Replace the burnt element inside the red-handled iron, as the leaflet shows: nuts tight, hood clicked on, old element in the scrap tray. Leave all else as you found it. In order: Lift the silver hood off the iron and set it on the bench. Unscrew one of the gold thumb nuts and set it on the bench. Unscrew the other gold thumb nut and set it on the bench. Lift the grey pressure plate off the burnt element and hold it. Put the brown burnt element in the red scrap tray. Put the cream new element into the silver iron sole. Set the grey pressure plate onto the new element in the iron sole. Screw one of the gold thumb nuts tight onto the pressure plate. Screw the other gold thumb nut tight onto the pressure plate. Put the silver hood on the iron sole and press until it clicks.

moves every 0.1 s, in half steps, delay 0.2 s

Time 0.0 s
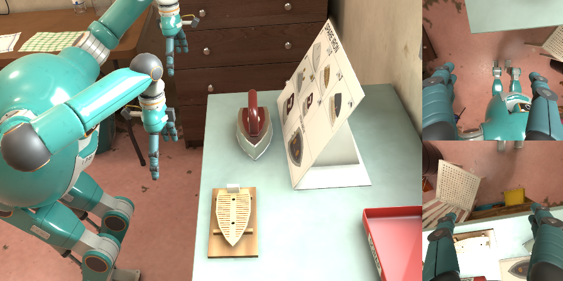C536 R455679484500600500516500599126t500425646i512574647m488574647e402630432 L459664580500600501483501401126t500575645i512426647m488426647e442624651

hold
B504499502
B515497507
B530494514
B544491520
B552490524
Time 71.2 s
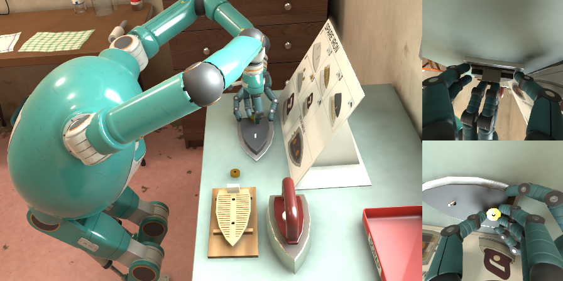C536 R515696544500600500467500595018t500482645i512518647m488515646e486628475 L514701550486561422599511491077t500547646i512453647m488454646e478648654

R500502500500386500500t500510496i500491497
R500502500498384499500t500511496i500490497m500494498
R500502500497384501500t500512495i500490497m500492497
R500502500499386502500t500513495m500491497
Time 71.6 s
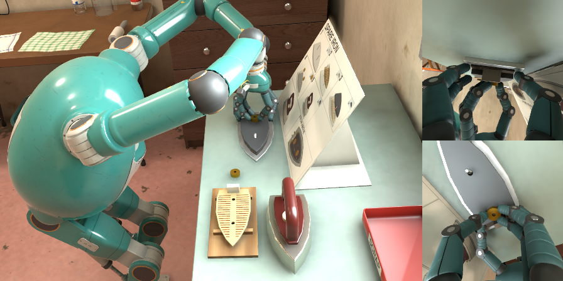C536 R515696544500600500407500538015t500484645i512517646m488515646e488633474 L514701550486561422599511491077t500547646i512453647m488454646e478648654

R501502498500386500500
R501502498500384500500m500492497e505514498
R501502498498384499500
R503502499498384499500
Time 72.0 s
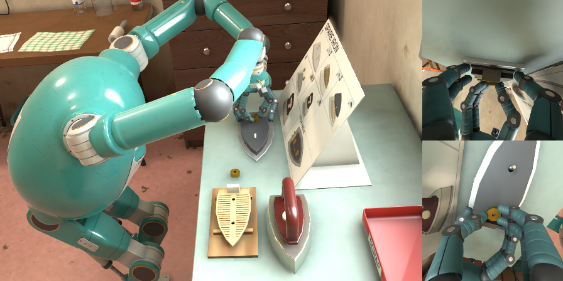C536 R515696545500600500411500454015t500484645i512516646m488515646e490638474 L514701550486561422599511491077t500547646i512453647m488454646e478648654

R503502499500386500500
R503502499500386500500
R501504496498386499500
R503504497498384499500e503512497
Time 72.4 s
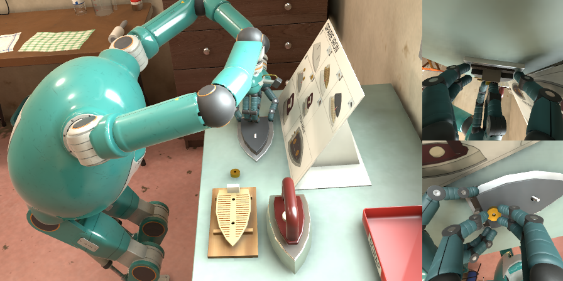C536 R514695545500600500489500401014t500484645i512516646m488515646e491643473 L514701549486561422599511491077t500547646i512453647m488454646e478648654

R503502497499384502500
R503502497500386500500
R503504497500384500500
R503502499498384499500
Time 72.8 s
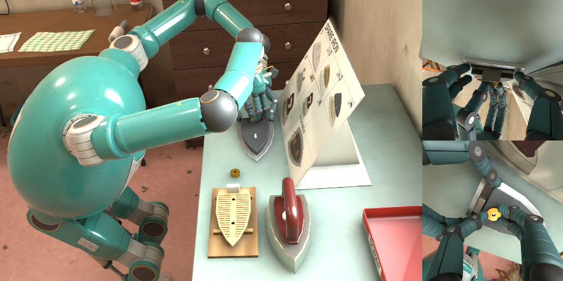C536 R514695545500600500560500420015t500484645i512516646m488515646e492645473 L514701549486561422599511491077t500547646i512453647m488454646e478648654

R504502499498384499500
R504502499500384500500e501510496
R504502499500384500500i500489496
R503504499500386500500
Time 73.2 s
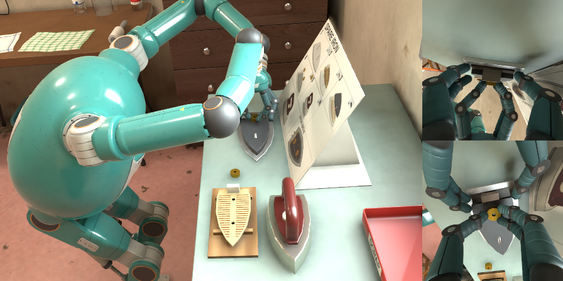C536 R514695544500600500600500494015t500484645i512516646m488515646e493649473 L514701550486561422599511491077t500547646i512453647m488454646e478648654

R503504499500384500500
R503502499499392502500t500510496i500492497m500494498
R502504501499430502500t500503499i500497499m500498499
R502504501500470500500t500499500i500501500m500501500 Li500541491
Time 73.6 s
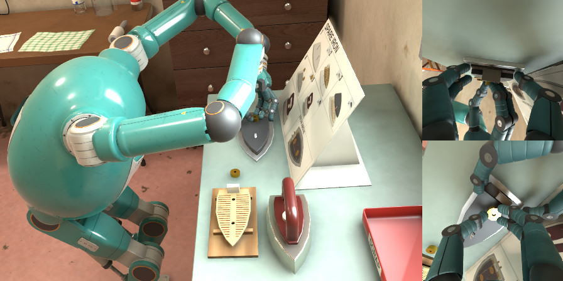C536 R514695544500600501563499578015t500484645i512517646m488515646e494652473 L514701550486561422599511491077t500547646i512453647m488454646e478648654

Rt500498500i500502500m500502500
Rt500497500i500503500m500503500
hold
Ri500503501
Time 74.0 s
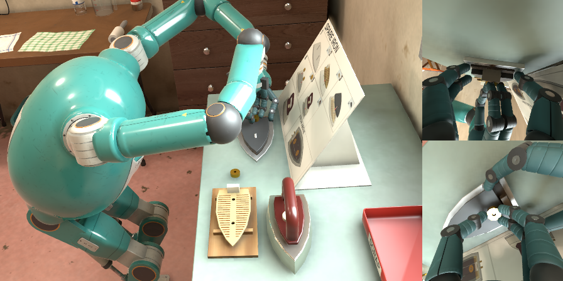C536 R514695544500600501552499585019t500481645i512517646m488517646e494652473 L514701550486561422599511491077t500547646i512453647m488454646e478648654

R502502501498504499500i500504501
R501496503498524499500
R501492503500548500500
R502494501500578500500i500504502e496484499
R500498500500600500500i500501501
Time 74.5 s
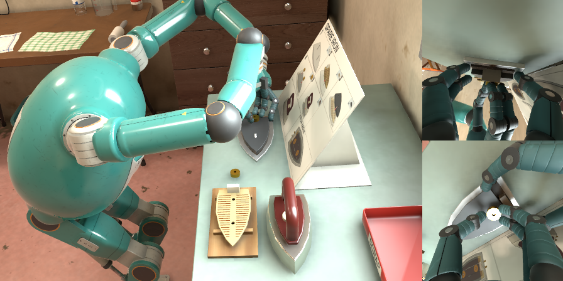C536 R514695544500600500566499575022t500480645i512520646m488519646e494651473 L514701550486561422599511491077t500547646i512453647m488454646e478648654

R499500502502610501500t500499500m500501500
R501500503502612501500i500499499
R502500501500612500500e496480501
R502500501500612500500m500501501
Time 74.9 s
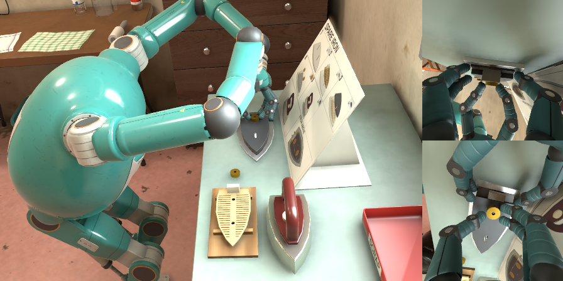C536 R514694544500600501599500516023t500480645i512522647m488519646e493649473 L514701550486561422599511491077t500547646i512453647m488454646e478648654

R501500503500612500500t500499500
R502502501500612500500
R502500501500612500500
R502500501500614500500e494480500
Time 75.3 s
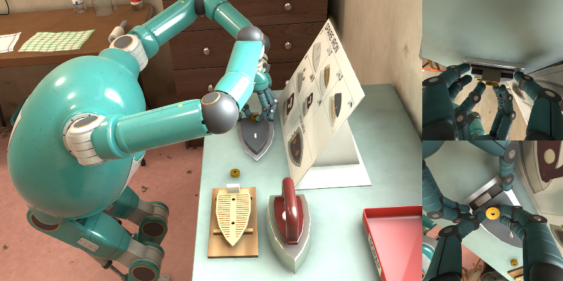C536 R514694545500600500570499429025t500479645i512521646m488520647e492645473 L514701550486561422599511491077t500547646i512453647m488454646e478648654

R504500501500614500500
R504500501500612500500
R502502501500612500500
R503502499501612498500
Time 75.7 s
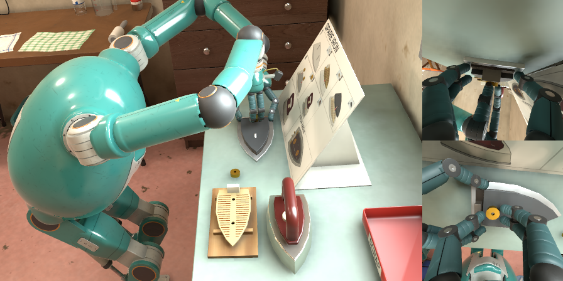C536 R515694545500600499493499400025t500478645i512521646m488520647e491642474 L514701550486561422599511491077t500547646i512453647m488454646e478648654

R503500499501612498500e492478499
R503500499500612500500
R502500501502612501500
R503502499502612501500
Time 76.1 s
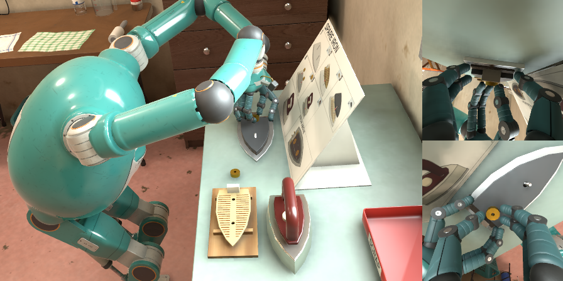C536 R515694544500600499421500439025t500478645i512521646m488520647e490638474 L514701550486561422599511491077t500547646i512453647m488454646e478648654

R503500499500612500500e490476503
R501500498500612500500
R500500500500612500500
R501502498500612500500
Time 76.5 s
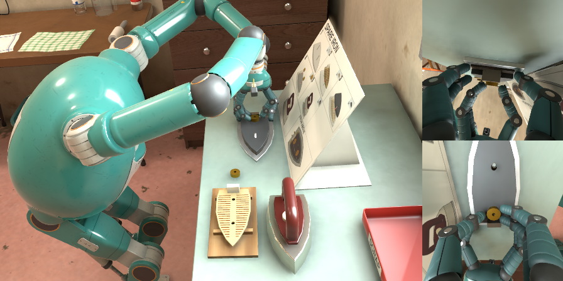C536 R515694544500600500400500508025t500478645i512521646m488520647e489635474 L514701550486561422599511491077t500547646i512453647m488454646e478648654

R500502500500612500500
R501502498502612501500e488474504
R500504500502614501500
R500506500500604500500t500504500i500497500m500495500
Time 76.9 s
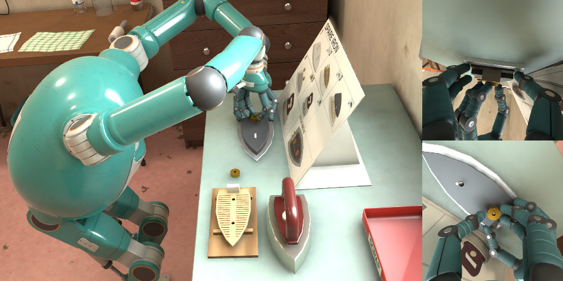C536 R515694544500600500440500580025t500478645i512521646m488520647e487630475 L514701550486561422599511491077t500547646i512453647m488454646e478648654

R500508500500562500500i500496500
R502506501t500504500m500494499
R503504499499498502500t500504500i500496500m500497499
R502502501499484502500t500502500i500499500
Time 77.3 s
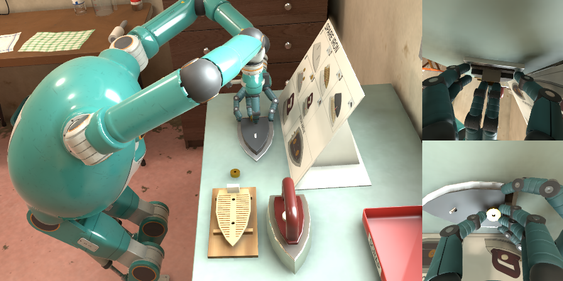C536 R515696544500600500495500600019t500482645i512518646m488517647e485626476 L514701550486561422599511491077t500547646i512453647m488454646e478648654

R502502501500446500500t500507497i500495498m500494498
R502502501500408500500t500512495i500492497m500490497
R502502501500388500500t500513494i500490496m500490496
R502502501500384500500i500491497m500491497
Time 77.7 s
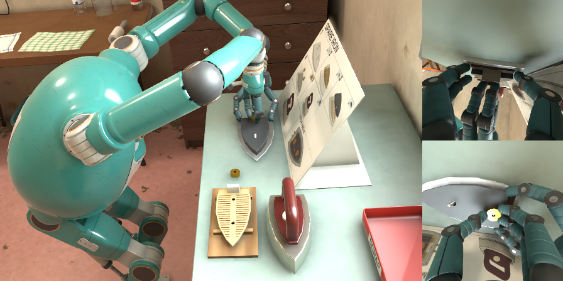C536 R515696544500600500458500591015t500483645i512517646m488515646e486629475 L514701550486561422599511491077t500547646i512453647m488454646e478648654

R502502501500384500500e509518499
R502502501498384499500
R502502501498384499500
R502502501500384500500
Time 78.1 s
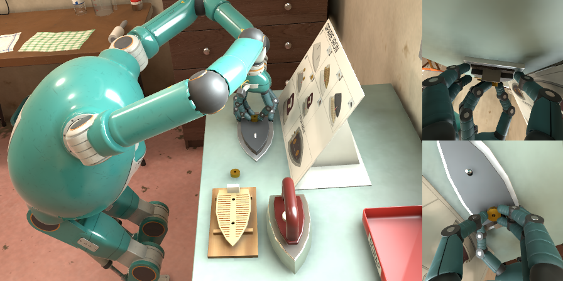C536 R515696544500600500407500537015t500484645i512516646m488515646e488633474 L514701550486561422599511491077t500547646i512453647m488454646e478648654

R500502500500384500500
R500502500498384499500
R501502498498384499500
R503502499500384500500e505514498
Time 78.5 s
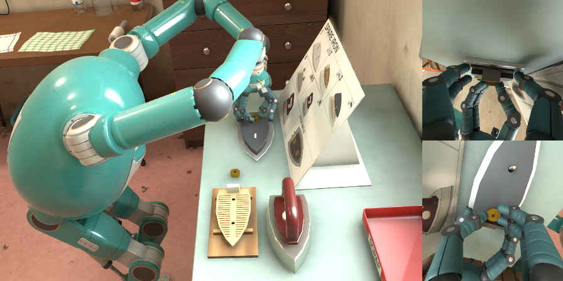C536 R515696545500600500417500444015t500483645i512516646m488515646e490639474 L514701550486561422599511491077t500547646i512453647m488454646e478648654

R501502498500384500500
R501502498500386500500
R501502498498384499500
R501502498498384499500
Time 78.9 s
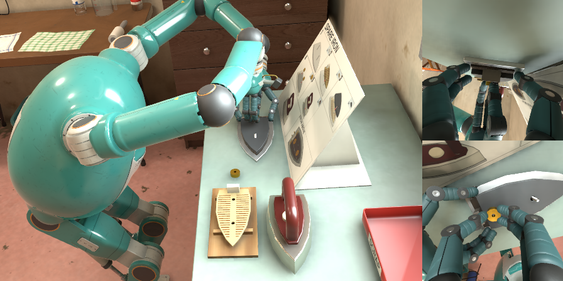C536 R514696545500600500479500402015t500483645i512516646m488515646e491641473 L514701550486561422599511491077t500547646i512453647m488454646e478648654

R501502498500384500500
R503502499500386500500e503510499
R503502499500386500500
R503502499500384500500
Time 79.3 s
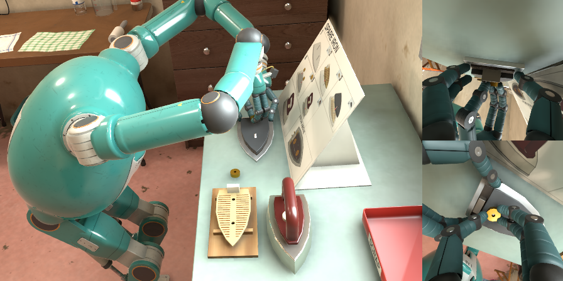C536 R514696545501600500569500428015t500483645i512516646m488514646e492646473 L514701550486561422599511491077t500547646i512453647m488454646e478648654

R503502499500384500500 Lt500475497
R503502499500384500500
R503502499498384499500
R503502499497384501500e501508498
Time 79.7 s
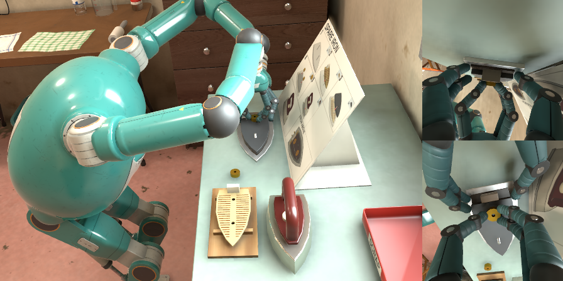C536 R514696544501600501600499495015t500483645i512516646m488514646e493648473 L514701550486561422599511491077t500547646i512453647m488454646e478648654

R503502499499384502500
R503502499499392502500t500509497i500494498m500494498
R503502499500430500500t500503499i500498499m500498499
R502502501500470500500t500499500i500501500m500501500
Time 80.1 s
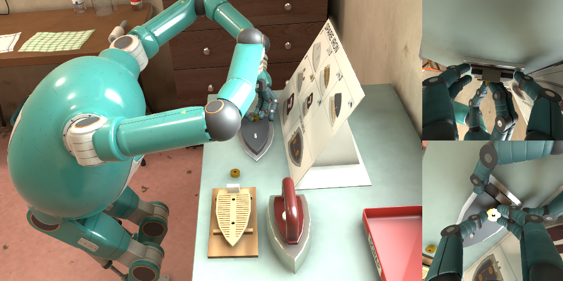C536 R514695544500600501569500572015t500483645i512516646m488514646e493651473 L514701550486561422599511491077t500547646i512453647m488454646e478648654

R500502500500492500500t500498500i500502500m500502500
Rt500498500i500502500m500502500
hold
R502502501
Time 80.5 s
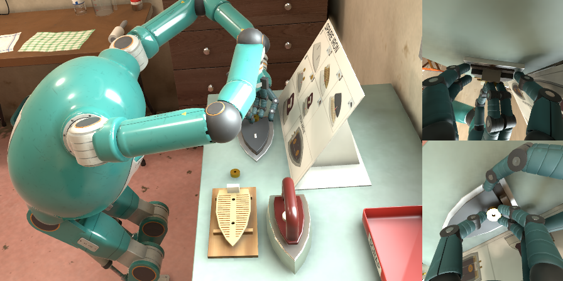C536 R514695544500600501551499586019t500481645i512517645m488517646e494652473 L514701550486561422599511491077t500547646i512453647m488454646e478648654

R502502501500504500500i500502501
R502496501500524500500
R502492501500550500500i500503501
R502494501500582500500
R500498500500606500500e496484499
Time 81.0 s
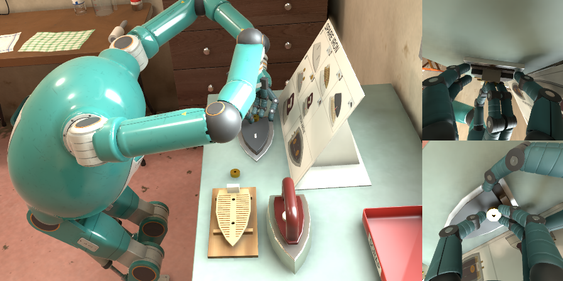C536 R514695544500600501561499579020t500480645i512519646m488518646e494651473 L514701550486561422599511491077t500547646i512453647m488454646e478648654

R499500502500616500500m500502500
R501500503500616500500t500499500
R502500501500618500500m500502500e496482501
R502500501502618501500
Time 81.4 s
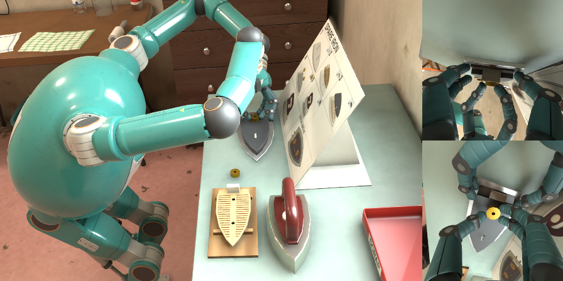C536 R514694544501600500599499513022t500480645i512520646m488518646e493648473 L514701550486561422599511491077t500547646i512453647m488454646e478648654

R502500501502618501500t500499500m500501500
R501502503500618500500
R503500503500618500500e494478504
R504500501500616500500
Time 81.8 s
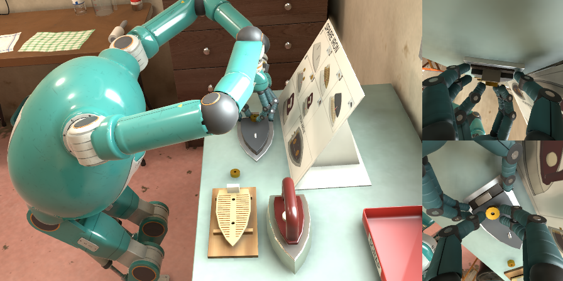C536 R514694544500600500572500431024t500479645i512520646m488520646e492645473 L514701550486561422599511491077t500547646i512453647m488454646e478648654

R503500499500618500500
R503504499500618500500
R502506501500618500500
R502506501500610500500t500503500i500497500m500496500e495484502
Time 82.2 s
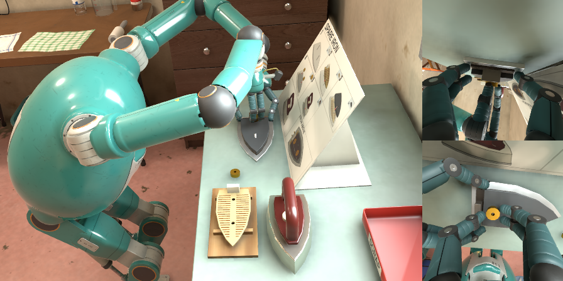C536 R515694545500600500493500400024t500479645i512520646m488520646e491641473 L514701550486561422599511491077t500547646i512453647m488454646e478648654

R503508499500566500500i500496500
Rt500503500m500496500
R502504501500498500500t500498500i500496500m500495500
R502502501500486500500i500496500m500501500
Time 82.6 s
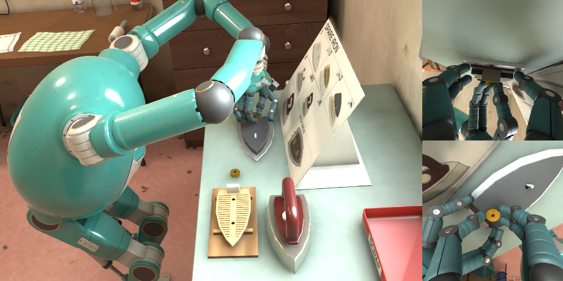C536 R515695545500600500436500423020t500481645i512517646m488517646e490639474 L514701550486561422599511491077t500547646i512453647m488454646e478648654

R500502500500450500500t500499500i500501500m500499500
R500502500500412500500t500505499i500498499m500496499
R499502502500396500500t500510497i500494497m500492497
R499502502499392502500t500513496i500491497m500489496e504512501
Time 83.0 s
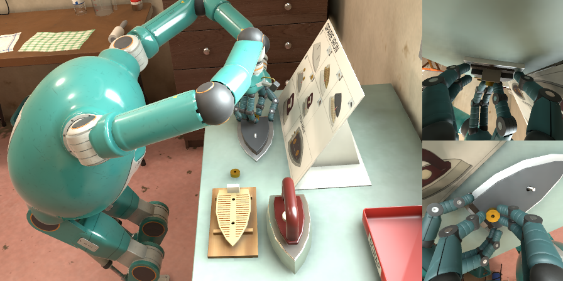C536 R515696544500600500450500413019t500480645i512515646m488517647e491640473 L514701550486561422599511491077t500547646i512453647m488454646e478648654

R497502501497390501500m500488496
R498502499500392500500
R498502499500392500500 Lt500476497
R499502497498392499500
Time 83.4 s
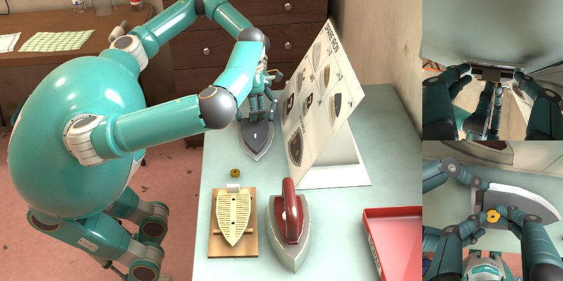C536 R515695545501600500537500407015t500483644i512513645m488517647e492644473 L514701550486561422599511491077t500547646i512453647m488454646e478648654

R499502497497390501500
R499502496499390502500e501508496
R499502496499392502500
R499502496500394500500
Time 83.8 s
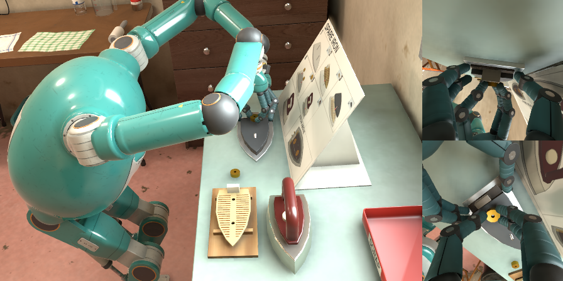C536 R514695545501600500593500463015t500482645i512513645m488516647e493647473 L514701550486561422599511491077t500547646i512453647m488454646e478648654

R502504494500392500500
R502502494498392499500
R504502495498392499500
R504502495497400501500t500509497i500495498m500491497
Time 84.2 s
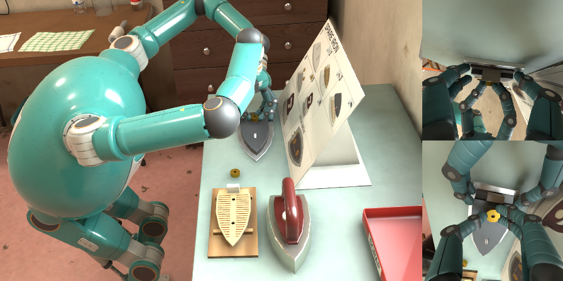C536 R514695545500600501591499541015t500482645i512513646m488516647e493650473 L514701550486561422599511491077t500547646i512453647m488454646e478648654

R504502495499434502500t500503499i500498499m500497499
R506502496500472500500t500499500i500501500m500501500
Rt500498500i500502500m500502500 Li500540491
Rt500497500i500502500m500502500
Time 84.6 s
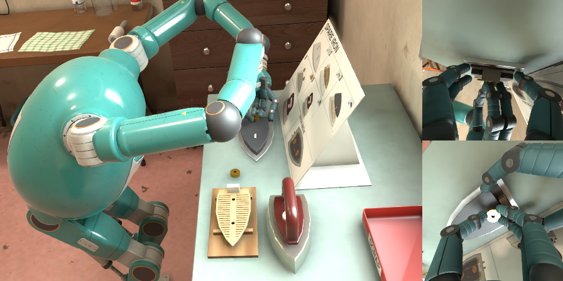C536 R514695544500600501554500584016t500482645i512514646m488517647e494652473 L514701549486561422599511491077t500547646i512453647m488454646e478648654

hold
R503502499t500499500
Rt500501500
R502496501
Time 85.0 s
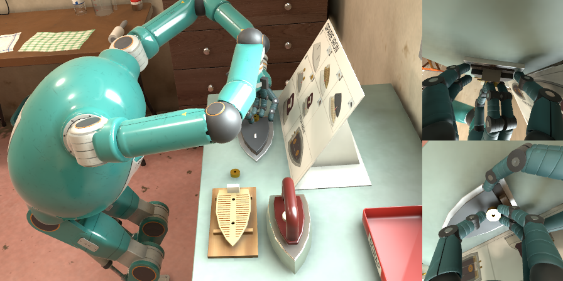C536 R514695544500600501551499586022t500479645i512516646m488519647e494652473 L514701549486561422599511491077t500547646i512453647m488454646e478648654

R502490501500506500500
R500492500500540500500
R500496500500578500500e496484499
R499500502500596500500i500502500m500501500
R501500503500600500500
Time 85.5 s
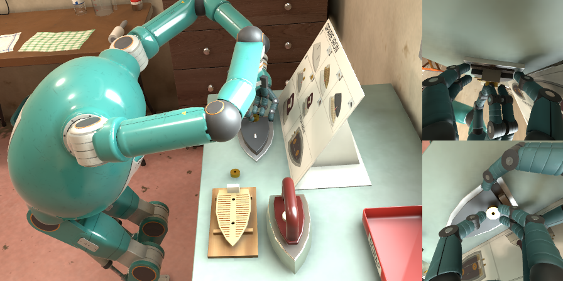C536 R514694544500600501568499573021t500480645i512517646m488520647e493650473 L514701549486561422599511491077t500547646i512453647m488454646e478648654

R502502501500598500500t500499500
R502500501502598501500i500502500e496484499
R501500503502600501500
R501500503500600500500i500501501
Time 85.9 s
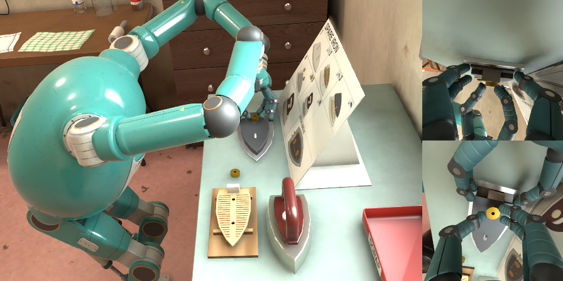C536 R514694544501600500600499508023t500480645i512519646m488520647e493647473 L514701550486561422599511491077t500547646i512453647m488454646e478648654

R502502501500598500500t500499501
R502502501500592500500
R502508501500558500500
R501516503t500504500i500495500m500495500
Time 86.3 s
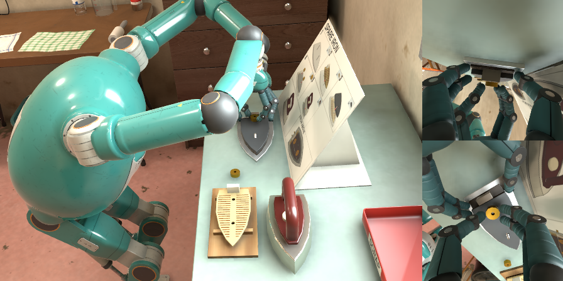C536 R514694544501600500579500439024t500479645i512520647m488520647e492645473 L514701550486561422599511491077t500547646i512453647m488454646e478648654

R500514500500500500500t500506500i500494500m500494500
R500506500500494500500t500506500i500494500m500494500
R503502499500492500500t500500499i500499500m500494500
R503502499500488500500t500504499i500497499m500497499
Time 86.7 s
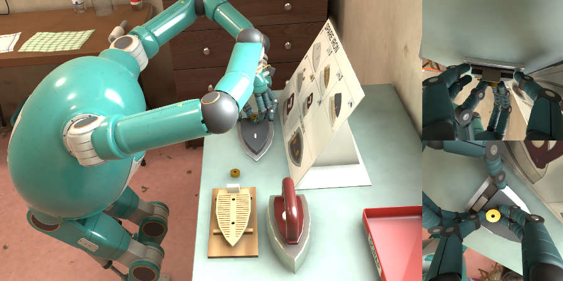C536 R514696545501600500568500427018t500481646i512517647m488516647e492646473 L514701550486561422599511491077t500547646i512453647m488454646e478648654

R503502499500470500500t500509496i500493497m500494497
R500502500500448500500t500512496i500492497m500493497e501500503
R500500500500438500500
R501498498500438500500
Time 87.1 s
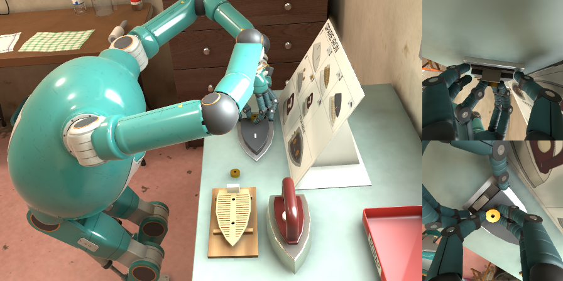C536 R514696545501600500580500440016t500482646i512515647m488514647e492646473 L514701550486561422599511491077t500547646i512453647m488454646e478648654

R503498499499438502500
R503496499499436502500m500493497
R503494499500436500500
R501494498500440500500
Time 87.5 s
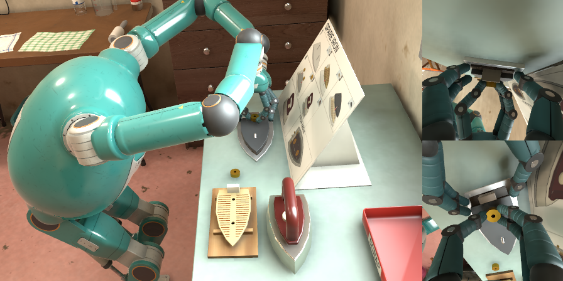C536 R514696544500600500599500484015t500483645i512515647m488515647e493648473 L514701550486561422599511491077t500547646i512453647m488454646e478648654

R500496500500464500500
R502500501500488500500
hold
hold
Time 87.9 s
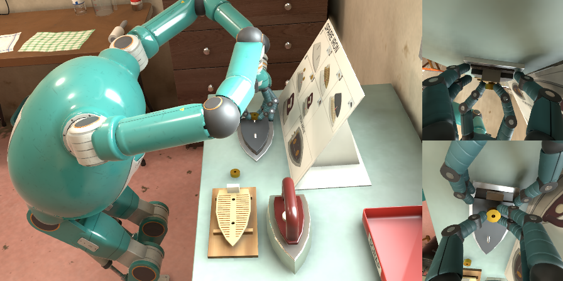C536 R514694544500600501598500518015t500483645i512515647m488515647e493648473 L514701550486561422599511491077t500547646i512453647m488454646e478648654

hold
R501490496500502500500
R501480490500510500500
R504486465500542500500i500492497m500492497
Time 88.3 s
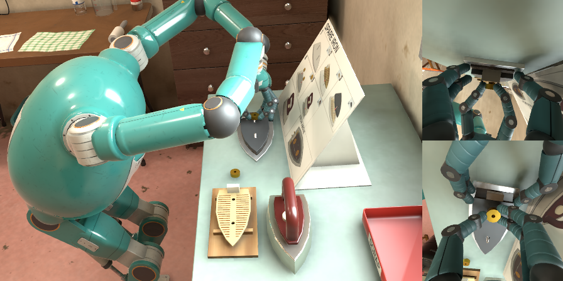C536 R514694544500600500598500518015t500483645i512515647m488515647e493648473 L514701550486561422599511491077t500547646i512453647m488454646e478648654

R506500439500574500500e485490444
R510508423500592500500i500493498e479488431
R509508419500598500500i500492497
R508508416499600502500t500512496i500491497m500491497
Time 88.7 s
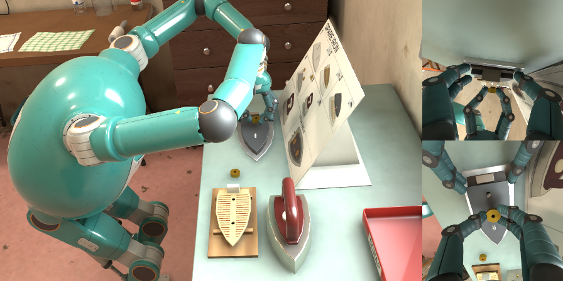C536 R515693532501600500595499470015t500483645i512515647m488515647e490646462 L514701550486561422599511491077t500547646i512453647m488454646e478648654

R508508416499600502500t500513495i500490496m500490496
R510510417500602500500t500514495
R510512417500602500500e463494436
R509508414500602500500e461490442
